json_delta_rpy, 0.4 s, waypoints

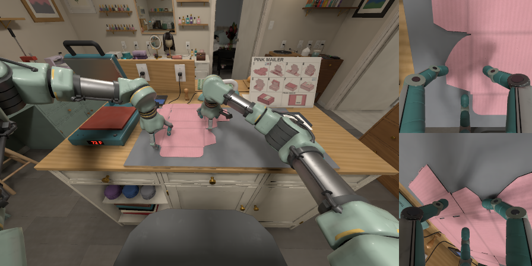R 674 -39 904, 43 0 -90, -45 86 -22, 73, tips 0 -45 146, 38 21 146, -39 23 146. L 549 194 895, 21 0 -98, 49 -87 10, 74, tips 0 45 147, 39 -22 147, -38 -24 146. Base. Head 1 41. Camera 110 2 1309, 75 1 -66, 2 -100 0

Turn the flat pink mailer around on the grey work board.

{"right": {"position": {"x": -20.3, "y": 8.0, "z": -4.7}, "rotation": {"roll": 0.3, "pitch": 3.2, "yaw": 0.0}, "grip": 0.53, "thumb": {"thumb_x": 0.0, "thumb_y": -0.6, "thumb_z": 0.0}, "index": {"index_x": 1.1, "index_y": 1.7, "index_z": 0.4}, "middle": {"middle_x": -0.3, "middle_y": 0.5, "middle_z": 0.0}}, "left": {"position": {"x": 6.7, "y": 8.2, "z": -3.5}, "rotation": {"roll": 0.0, "pitch": -0.1, "yaw": 0.0}, "thumb": {"thumb_x": 0.0, "thumb_y": 0.3, "thumb_z": 0.0}, "index": {"index_x": 0.4, "index_y": -0.1, "index_z": 0.0}, "middle": {"middle_x": -1.8, "middle_y": 1.6, "middle_z": 0.9}}, "base": {"forward": -0.1, "left": 0.1, "turn_left": 0.0}}
